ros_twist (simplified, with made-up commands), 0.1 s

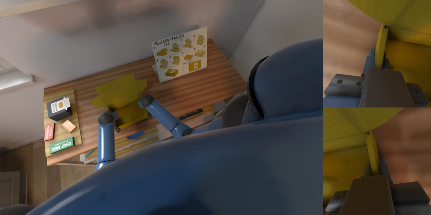R 522 -100 30, 45 0 -89, 1 -100 0, 13. L 522 140 25, 47 1 -88, 1 -100 0, 14. Base. Camera 83 -26 893, 37 -18 -91, -43 -90 0

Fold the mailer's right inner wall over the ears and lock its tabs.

right_twist: {linear: {x: -0.005, y: 0.006, z: -0.051}, angular: {x: 0.00, y: 0.00, z: 0.00}}
right_gripper: {position: 0.010}
left_twist: {linear: {x: 0.000, y: 0.000, z: 0.000}, angular: {x: 0.00, y: 0.00, z: 0.00}}
left_gripper: {position: 0.011}
cmd_vel: {linear: {x: 0.000, y: -0.001}, angular: {z: -0.01}}
